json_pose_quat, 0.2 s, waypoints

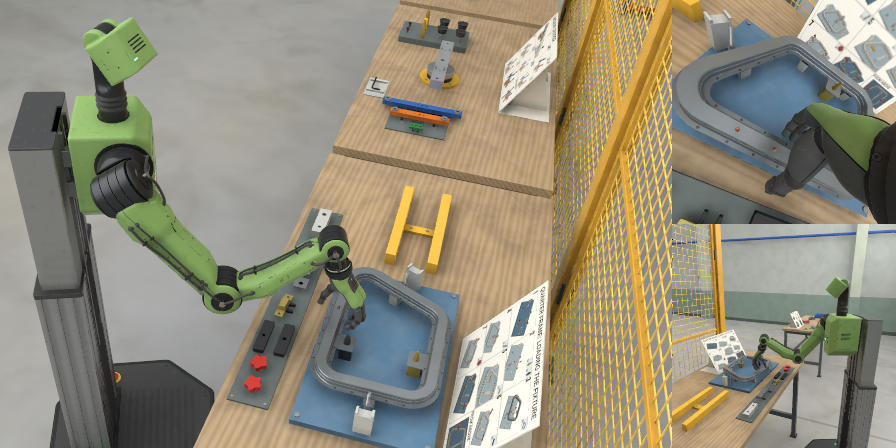R 553 -218 71, -34 17 -92, 81 -44 -38, 72, tips 15 4 125, 21 91 125, 5 91 125, -12 91 122. Base. Camera 229 -1468 1403, 18 75 -63, 98 -16 8
{"arm": {"position": [0.553, -0.218, 0.071], "rotation": [0.165, -0.841, -0.504, 0.105], "gripper": 0.072, "thumb": [0.015, 0.004, 0.125], "index": [0.021, 0.091, 0.125], "middle": [0.005, 0.091, 0.125], "ring": [-0.012, 0.091, 0.122]}, "base": [0.000, 0.000, 0.000]}

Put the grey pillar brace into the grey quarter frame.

{"arm": {"position": [0.553, -0.220, 0.106], "rotation": [0.136, -0.842, -0.517, 0.079], "gripper": 0.073}}
